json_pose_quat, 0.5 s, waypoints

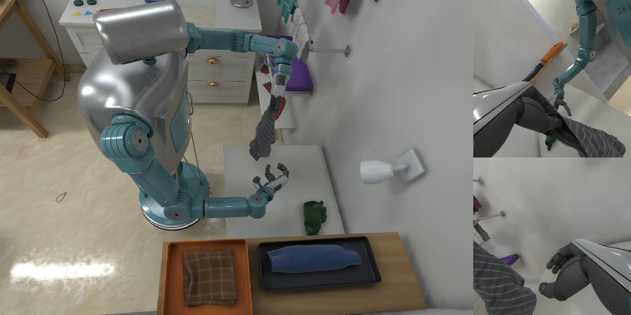R 535 -49 177, -22 91 -35, 97 23 1, 30, tips 15 24 124, 21 69 125, 4 70 125. L 477 104 353, 2 -24 -97, -6 97 -24, 0, tips 14 -40 125, 20 -50 125, 4 -48 126. Base. Camera 389 -573 1079, -2 51 -86, 98 16 8
{"right": {"position": [0.535, -0.049, 0.177], "rotation": [0.445, -0.508, -0.647, -0.354], "gripper": 0.030, "thumb": [0.015, 0.024, 0.124], "index": [0.021, 0.069, 0.125], "middle": [0.004, 0.070, 0.125]}, "left": {"position": [0.477, 0.104, 0.353], "rotation": [0.008, -0.031, 0.992, -0.120], "gripper": 0.000, "thumb": [0.014, -0.040, 0.125], "index": [0.020, -0.050, 0.125], "middle": [0.004, -0.048, 0.126]}, "base": [0.000, 0.000, 0.000]}

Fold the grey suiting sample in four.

{"right": {"position": [0.539, -0.039, 0.180], "rotation": [0.460, -0.493, -0.651, -0.348], "thumb": [0.015, 0.025, 0.124]}, "left": {"position": [0.469, 0.098, 0.352], "rotation": [-0.011, 0.132, 0.984, -0.115], "thumb": [0.017, -0.060, 0.117], "index": [0.020, -0.038, 0.121], "middle": [0.005, -0.041, 0.122]}}
